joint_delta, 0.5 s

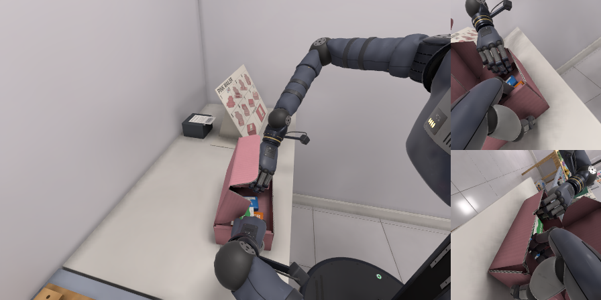R joints 87 44 -121 107 92 -15 -48, 473 -78 39, 33 10 -94, -11 99 7, 50, tips 14 12 125, 21 76 125, 4 77 125, -13 76 121, -27 73 109. L joints 23 38 -33 97 89 -72 -66, 448 133 20, 1 -23 -97, 1 97 -23, 5, tips 16 -41 123, 21 -62 124, 5 -59 125, -12 -63 121, -28 -59 109. Torso joints 684. Base. Camera 413 461 543, 25 -79 -56, -96 -28 -4

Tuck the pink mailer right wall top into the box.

R481517512490542492442484t503525497i500483497m500488498r500497500l500500500 L501499499496499498499495t499493498i499508498m500508496r500500500l500500500 B500500500
